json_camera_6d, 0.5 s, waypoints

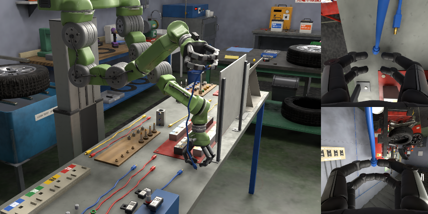R 154 -136 1065, 35 55 -76, 93 -11 35, 9, tips 17 -13 131, 18 12 130, -18 5 131, -18 -5 131. L 160 246 1424, 0 98 18, -85 -9 52, 27, tips 18 21 131, 18 -22 131, -18 -22 131, -18 22 131. Base. Camera 720, 1 -94 -34
{"right": {"position": [0.154, -0.136, 1.065], "rotation": [-0.109, 0.829, 0.549, 0.932, -0.108, 0.347], "gripper": 0.009, "thumb": [0.017, -0.013, 0.131], "index": [0.018, 0.012, 0.130], "middle": [-0.018, 0.005, 0.131], "ring": [-0.018, -0.005, 0.131]}, "left": {"position": [0.160, 0.246, 1.424], "rotation": [-0.533, 0.157, -0.832, -0.846, -0.093, 0.524], "gripper": 0.027, "thumb": [0.018, 0.021, 0.131], "index": [0.018, -0.022, 0.131], "middle": [-0.018, -0.022, 0.131], "ring": [-0.018, 0.022, 0.131]}, "base": [0.000, 0.000, 0.000]}

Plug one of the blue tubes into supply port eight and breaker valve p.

{"right": {"position": [0.152, -0.136, 1.064], "rotation": [-0.108, 0.828, 0.550, 0.932, -0.109, 0.347], "gripper": 0.000, "thumb": [0.018, 0.007, 0.116], "index": [0.018, -0.016, 0.108], "middle": [-0.018, -0.024, 0.106], "ring": [-0.018, 0.024, 0.105]}, "left": {"position": [0.153, 0.251, 1.416], "rotation": [-0.533, 0.154, -0.832, -0.846, -0.087, 0.525], "gripper": 0.027, "thumb": [0.018, 0.021, 0.130], "index": [0.018, -0.022, 0.131], "middle": [-0.018, -0.022, 0.131], "ring": [-0.018, 0.022, 0.131]}, "base": [0.000, 0.000, 0.000]}
